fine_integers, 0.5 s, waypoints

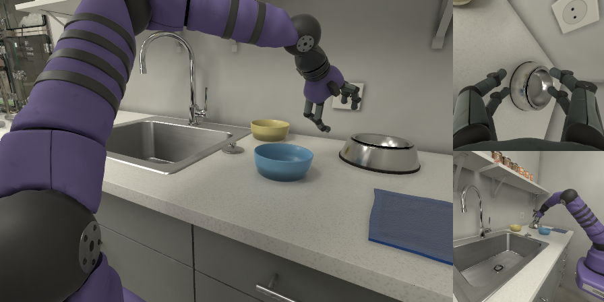R 689 -191 1033, 67 -27 -69, 44 -61 66, 71, tips 19 -44 147, 18 43 147, -18 43 147, -18 -43 147. Camera -27 -261 1145, 83 46 -32, 49 -87 1
68920,-19132,103287,22882,9374,7541,7058,1856,-4368,14699,1842,4290,14713,-1842,4275,14687,-1842,-4285,14718

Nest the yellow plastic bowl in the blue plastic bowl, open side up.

73026,-7901,103424,26764,2551,9785,12596,1859,-7307,14703,1842,7346,14637,-1842,7337,14611,-1842,-7349,14641
